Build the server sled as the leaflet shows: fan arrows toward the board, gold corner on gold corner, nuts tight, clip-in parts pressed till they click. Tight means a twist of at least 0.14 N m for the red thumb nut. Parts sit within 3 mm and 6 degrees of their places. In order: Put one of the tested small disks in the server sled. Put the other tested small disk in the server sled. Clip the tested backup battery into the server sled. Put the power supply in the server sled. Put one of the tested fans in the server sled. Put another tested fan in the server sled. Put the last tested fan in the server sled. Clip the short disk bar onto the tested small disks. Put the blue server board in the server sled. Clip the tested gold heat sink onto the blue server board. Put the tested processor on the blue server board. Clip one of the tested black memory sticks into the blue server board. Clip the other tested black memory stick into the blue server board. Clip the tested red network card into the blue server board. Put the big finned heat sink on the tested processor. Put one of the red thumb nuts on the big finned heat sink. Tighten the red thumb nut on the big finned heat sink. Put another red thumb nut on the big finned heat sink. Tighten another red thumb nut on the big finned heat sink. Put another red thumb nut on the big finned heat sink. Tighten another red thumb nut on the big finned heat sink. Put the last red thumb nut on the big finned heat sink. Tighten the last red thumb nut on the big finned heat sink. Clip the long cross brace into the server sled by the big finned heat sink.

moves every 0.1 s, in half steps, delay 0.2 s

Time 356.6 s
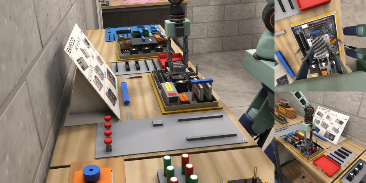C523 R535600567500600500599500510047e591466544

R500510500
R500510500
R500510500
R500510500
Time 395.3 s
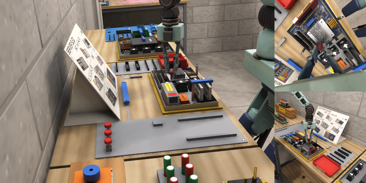C523 R528601558500600500589500455020e583469529

hold
hold
hold
hold
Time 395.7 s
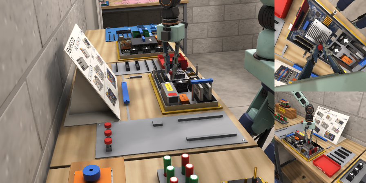C523 R528601558500600500585500447020e582469528

R500500500500516500500
R500500500500530500500
R500500500500524500500
hold
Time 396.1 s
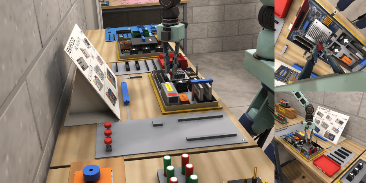C523 R528601558500600500582500443020e582469528

R500500500500504500500
hold
R500500500500502500514
hold
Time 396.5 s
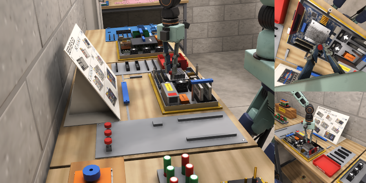C523 R528601558500600500576500435020e582469527

hold
hold
hold
hold
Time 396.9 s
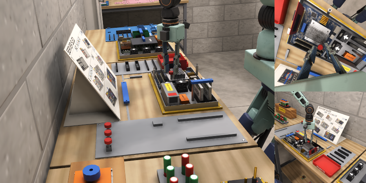C523 R528601558500600500576500435034e582469527

R499480498
R497458493500496500500
R483446472500484500500
R466448447500472500503
R450460422500464500500
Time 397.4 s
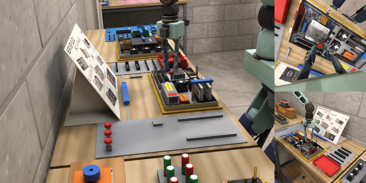C523 R527597557499600500577500436034e586468527

R443478407500458500500
R438492401500452500500
R436500401500450500500
R436504401500448500500
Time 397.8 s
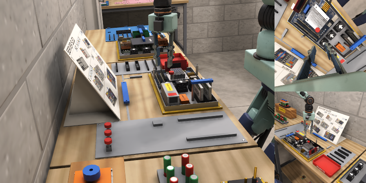C523 R518588542499600500591501458037e588467524

R438508401500446500500
R438508401498444501500
R438506401498444501500
R436504401498444501500
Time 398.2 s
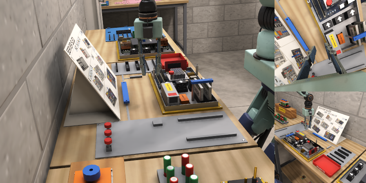C523 R506588523500600500600500491037e579473516

R436504401498446501500
R436504401498446501500
R438506401498448501500
R438512401499450503500
